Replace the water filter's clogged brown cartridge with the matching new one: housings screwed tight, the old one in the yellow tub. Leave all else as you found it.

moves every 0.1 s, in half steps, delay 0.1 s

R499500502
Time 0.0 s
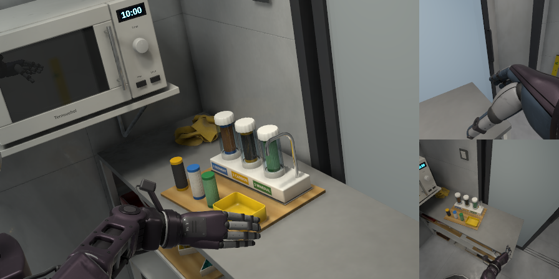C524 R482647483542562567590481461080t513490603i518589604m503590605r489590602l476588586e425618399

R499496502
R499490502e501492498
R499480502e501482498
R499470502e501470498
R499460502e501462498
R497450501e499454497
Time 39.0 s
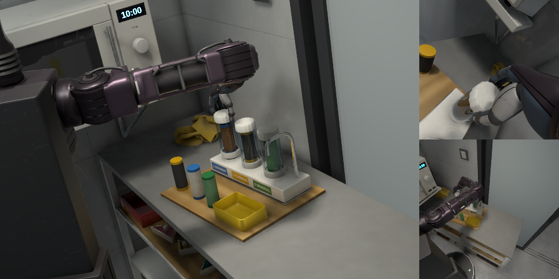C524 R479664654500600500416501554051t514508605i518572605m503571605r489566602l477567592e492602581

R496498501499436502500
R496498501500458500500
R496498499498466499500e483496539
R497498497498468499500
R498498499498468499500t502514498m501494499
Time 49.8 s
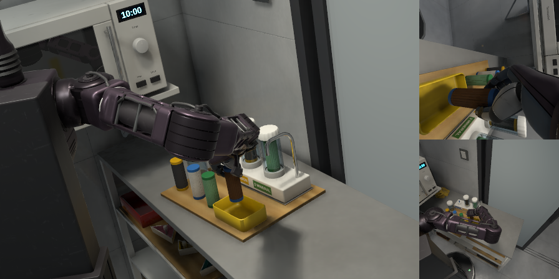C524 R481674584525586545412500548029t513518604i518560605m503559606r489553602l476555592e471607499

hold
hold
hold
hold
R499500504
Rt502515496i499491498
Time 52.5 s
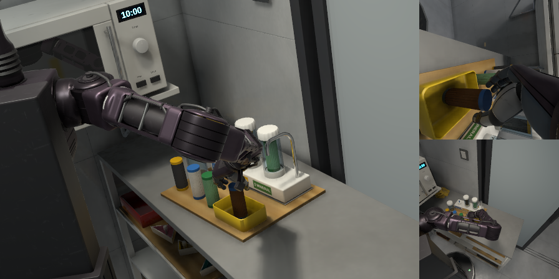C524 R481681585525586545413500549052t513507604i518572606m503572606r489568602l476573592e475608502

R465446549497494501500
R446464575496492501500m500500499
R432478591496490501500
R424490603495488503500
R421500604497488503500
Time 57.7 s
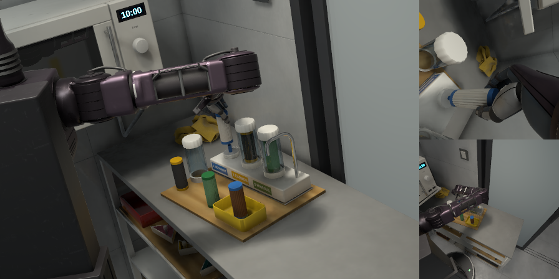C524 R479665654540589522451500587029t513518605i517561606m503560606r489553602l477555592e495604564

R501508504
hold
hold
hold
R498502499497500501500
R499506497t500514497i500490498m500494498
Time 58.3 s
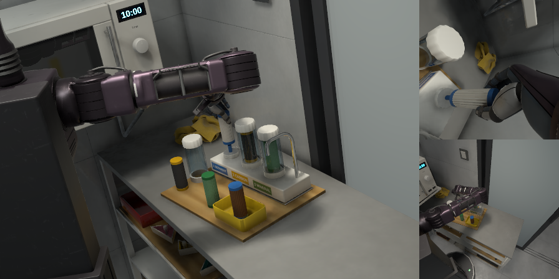C524 R479666654540589522451500587029t513518605i517561606m503560606r489553602l477555592e495604565

R498510499497500501500
R498514499
R498520499
R498526499
R496528499
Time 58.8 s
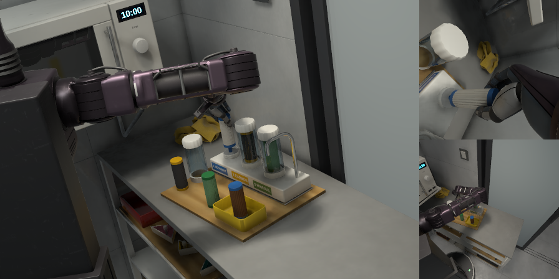C524 R479671654539590521451501587029t513518605i518561606m503559605r489553602l477555592e495605567

R496526499
R498516499
hold
R498502499
hold
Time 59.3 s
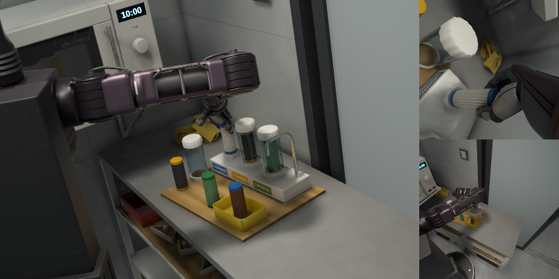C524 R479674654539590521451500587029t513518605i517561606m503559605r489553602l477555592e495606568

hold
Rt500508498i500495499m501497499
R498502499500498500500t501500500i500500501m500500501
Rt500498500i500502500m500502500r500502500l500502500
R498500499498496499500t500496500i500504500m500504500r500505500l500505500
R498488499498500499500t500490500i500510499m500510499r500511500l499515500
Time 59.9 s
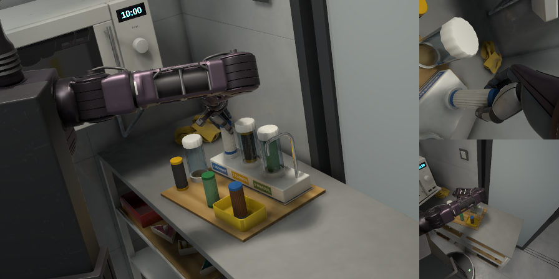C524 R479674654539590522450500587033t513516605i517562606m503561606r489554602l477556592e495606568

R496472501500502500500t500481499i500520499m500517500r500524500l498523498
R488454498499502504500t500484500i500515500m500517500r500521500l499519497
R476446496494498511500t500491500r500515499l501510497
R450456492486494523500i500501500
R424474487479490533500l501502499
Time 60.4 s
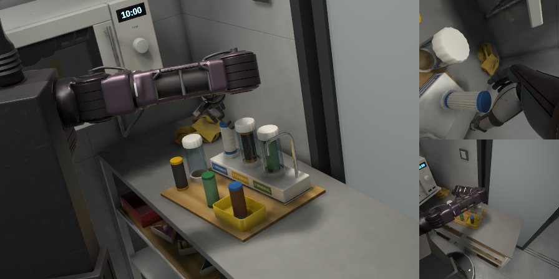C524 R476666653535592519450501587070t512498605i518581606m503580605r489580602l476580590e495604566

R404494483474486540500
R400504484473484544500m501500500l500501500
R418506486477486537500
R442504489483492526500e497498522
R468502494
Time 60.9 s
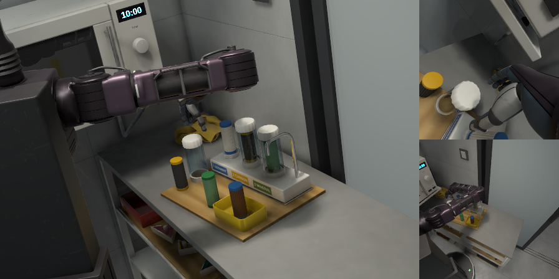C524 R454665649502600501440500580070t512498605i518580605m504581605r489581602l476582589e494605572

hold
R496502499499500502500
hold
hold
hold
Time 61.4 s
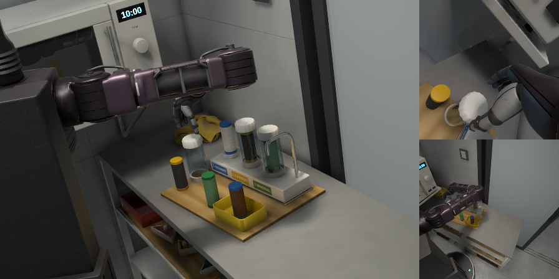C524 R453666649500600500440500580070t512498605i518580605m504581605r489581602l477582589e494604573

R501510498
R503522499
R503542499
R502552501
R500546500
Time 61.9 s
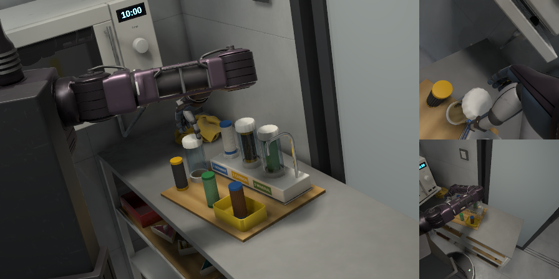C524 R454674649500600500440500580070t512498605i518580605m504581605r489581602l477582589e494606574

R498530499
R498514499
hold
hold
hold
Rt500511500i500489500m500488500r500488500l500491503
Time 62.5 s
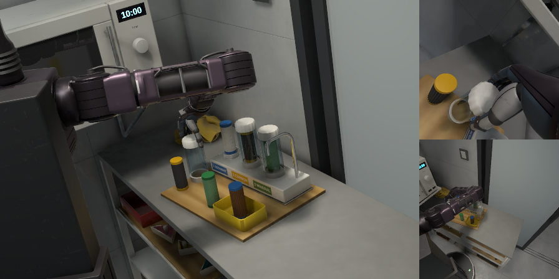C524 R454677649500600500440500580069t512498605i518580606m504580605r489580602l476581589e493607575

Rl500489503
Rt500510500i500490500m500489500r500490500l500490502
Rt500499500i500501500
Rt500503500i500498500m500500499r500497500l500497500
Rt500510500i500495500m500499500
Rt501516499i500493499m500498499
Rt501514499m500496499
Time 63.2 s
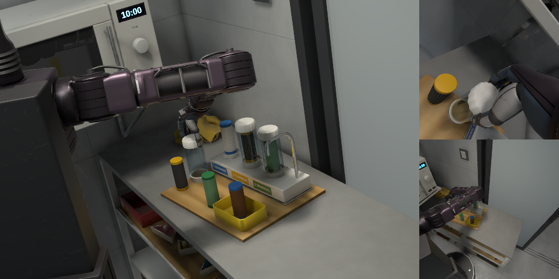C524 R454677649500600500440500580051t512507605i518571606m504571605r489567602l477568592e493607575

R498490499t501514498i500491499m500494499r500498500l500498500
R498474499501498498500i500490499m500493499
R496444499t501514499r500498500
R496412499500496500500i499490500
R496386499500496500500
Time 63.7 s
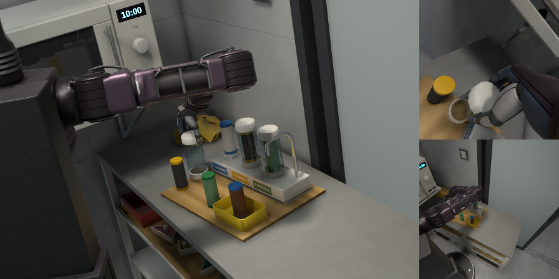C524 R454668649500600500439500579050t513507605i518571605m504570605r489565602l476566592e494605573

R498370499500494500500
R504370501500494500500
R516378503500494500500
R537398508500496500500
R566424516500496500500
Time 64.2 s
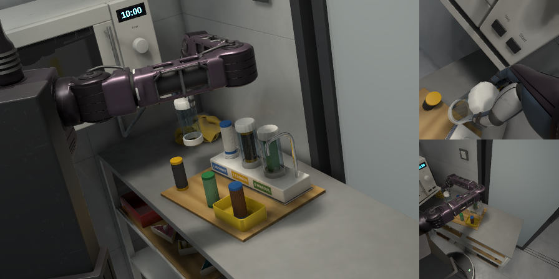C524 R456641649500600500436500577050t513507605i517571605m503570605r489564602l476566592e495600570

R586456520500496500500
R596484521500494500500
R585500518
R563506513
R535506508t500515498
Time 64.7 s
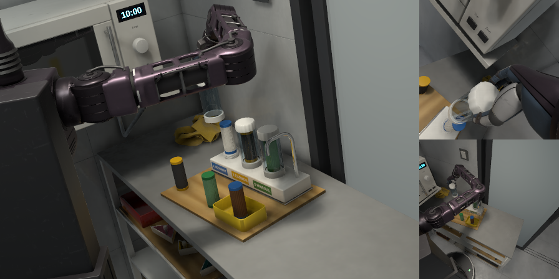C524 R477634654500600500433500574050t513507605i517571605m503570605r489564602l476566592e494600572

hold
hold
hold
hold
hold
R499498497
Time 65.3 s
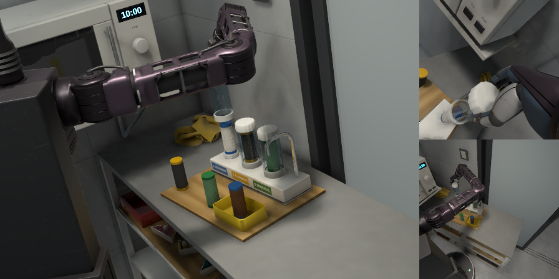C524 R479635654500600500433500574050t512507604i517571605m503570605r489564602l476566592e494600573

hold
hold
hold
R498506499497496501500
R498516499497492503500
R500536500497476503500
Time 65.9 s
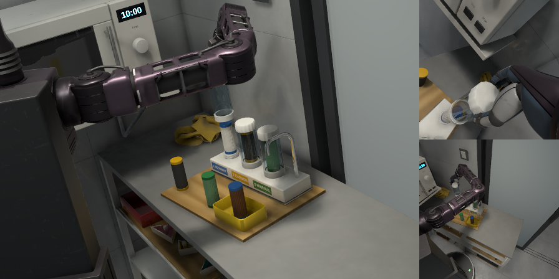C524 R479636654500600500432500573050t512507604i517571605m503570605r489564602l476566592e494600574

R498554499497458501500
R497566501500444500500
R497566501500438500500
R498558499500442500500
R496548499500448500500e480498554
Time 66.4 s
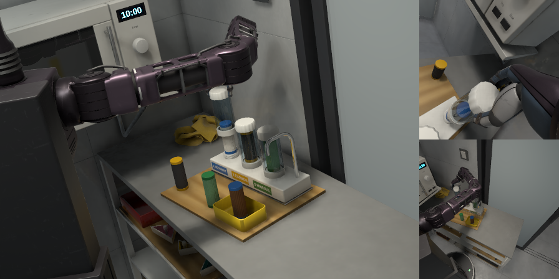C524 R479650654499600498408500539050t512507604i517571605m503570605r489564602l476566592e491604584

R494544498500452500500
R496536499500456500500e472464558
R496538499500460500500
R501532498501470498500
R503528499501480496500e471476543
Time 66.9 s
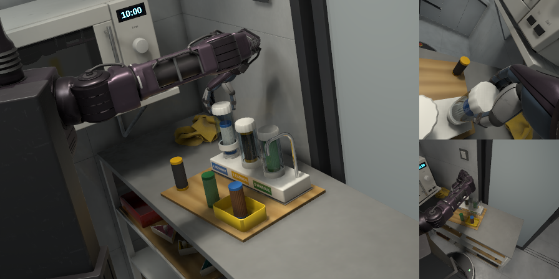C524 R479660654499600498400499505050t512507604i517571605m503570605r489564602l476566592e484598597

R501522496501490498500e482488530
R499516497501494498500e487496519
R497510495e496504507
hold
hold
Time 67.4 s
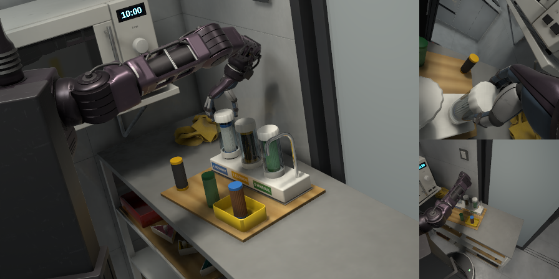C524 R479664654500600498400500499050t513508604i518571606m503570605r489564602l476566592e481597601

hold
R499500497501542498500e532504454
R497502497503582497500e559510399
R499500496505610497500e567518375
R499498496504614499500e552522380
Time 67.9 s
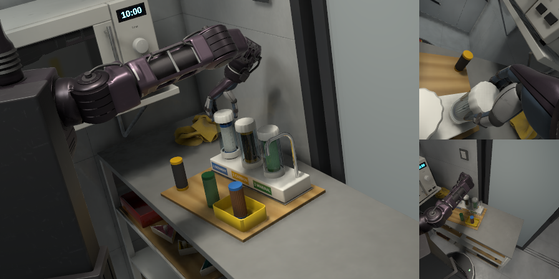C524 R479664654501600499405501531050t512507604i518571605m503570605r489564602l476566592e489598587

R499498497503608499500
R499498497503600499500
R499498497502596501500
R497500497502590501500
R496500499500586500500
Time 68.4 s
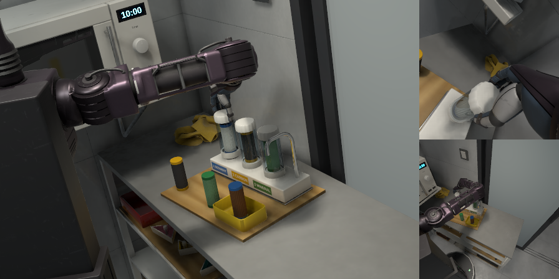C524 R479664654500600500468500595050t511508604i518571605m503570605r489564602l476566592e495601569

R496500499500586500500
R496498499501590498500
R498498499501596498500
R498500499501604498500
R498500499501610498500
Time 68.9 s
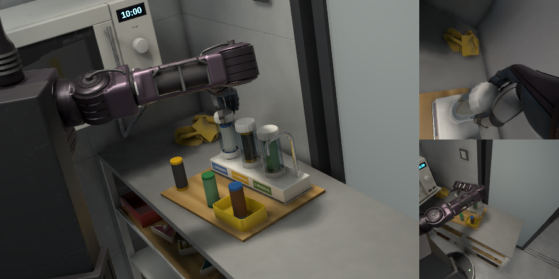C524 R479664654500600500541500591050t511508604i518571606m503570605r489564602l476566592e494600572

R498500499501614498500t503515499
R498498499501596498500
R498498499501558498500
hold
hold
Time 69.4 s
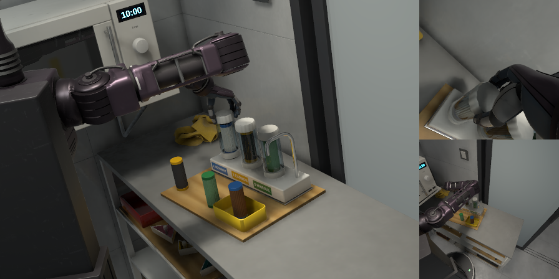C524 R479664654500600501586499551050t511507604i517571606m503570605r489564602l476566592e490599585

hold
Rt502512500i500493500m500496500
R496498499498498499500t501505500i500497500m500498500
Rt500499500i500501500m500501500r500501500l500501500
R498500499500490500500t500497500i500503500m500503500r500503500l500503500
R498500499500458500500t500495500i500504500m500505500r500506500l500506500
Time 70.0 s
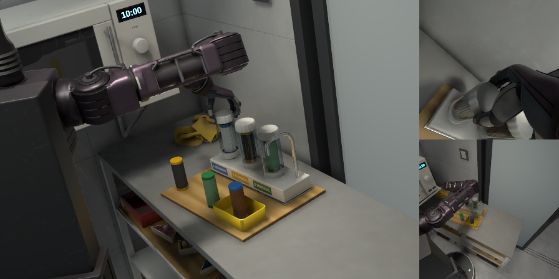C524 R479664654500600500585500552054t512506604i518573606m503572605r489565602l476567592e490599585

R498498499500422500500t500494500i500506500m500506500r500512500l500511499
R499498497500398500500t501496500i500503500m500504500
R499496496500390500500t501499500
R499498497500394500500
R498498499499402502500
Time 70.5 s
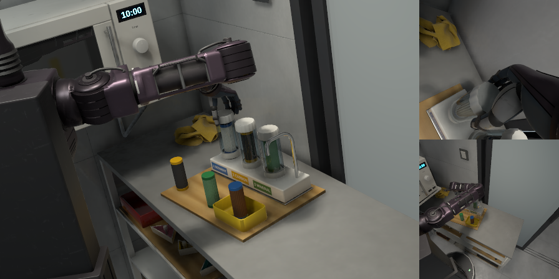C524 R479664654501600499525501597063t512501604i518577606m503577605r489577602l476578591e495601570

R500498500499410502500
R500498500502412501500
R500498500502414501500
R497500501500410500500
R496498501500406500500
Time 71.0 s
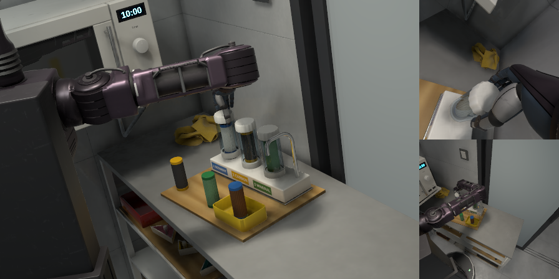C524 R480664654501600499455501589063t512501604i518577606m503577605r489577602l476578591e494602571

R496498501502400501500e484498562
R496498501502392501500
R496498501502402501500
R494498500501426503500
R496498499500450500500
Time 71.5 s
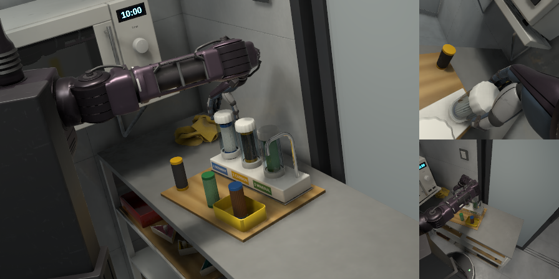C524 R479664654500600500405500532063t512501604i518577606m503577605r489577602l476578591e489602587

R498498499500460500500e479498544
R499498497501464498500
R496500499500464500500e477486543
R496500499498470499500
R498498499499482497500
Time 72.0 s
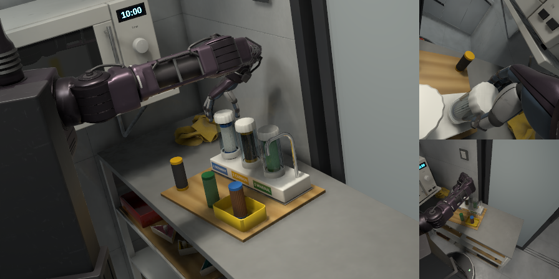C524 R479664654500600500400500504063t512501604i518577606m503577605r489577602l476578591e484601596

hold
hold
R499498497
Rt500505500i500497500m500495500r500495500l501495501
Ri500490500l501492501
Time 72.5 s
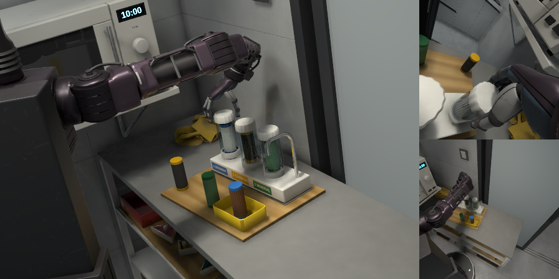C524 R479664654501600500400501499062t513502604i518576606m503576606r489576602l477577591e484601597

Rt500505500m500495500r500495500
Rt500505500i500497500m500495500r500495500
Rt500502500i500501500m500499500r500495500l500498500
Rt500508500i500497500m500499500
Rt501513499i500493499m500498499
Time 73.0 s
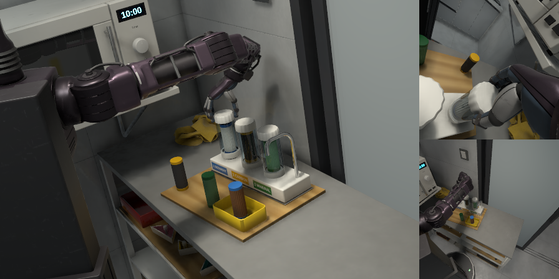C524 R479664654501600500400501499053t513507604i518572606m503572606r489568602l477569592e484601597

Rt501515499i500491499m500496499
R496498499500504500500
R496498499501538498500t500516498i499490499m500494499r500497500l500498500
R497500497501578498500
R499500497502606501500
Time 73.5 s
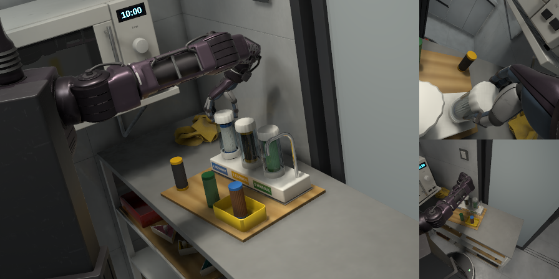C524 R479664654502600500402502522051t512508604i518571605m503571605r489566602l477567592e488600591

R499498497502612501500
R498498499502608501500
R498500499503600499500
R498500499502594501500
R498500499502590501500
